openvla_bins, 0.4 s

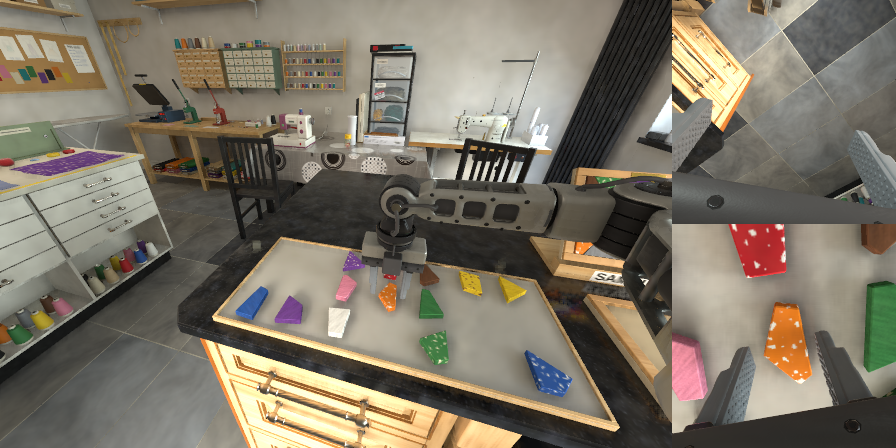R 108 134 516, 1 86 51, 97 12 -22, 50. L -312 -2 -36, 0 86 51, -92 20 -34, 110. Base. Head -23 31. Camera 412, 0 -86 -51

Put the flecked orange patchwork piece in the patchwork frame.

128 131 130 128 128 128 115 128 128 128 128 128 128 255 128 128 128 128 128
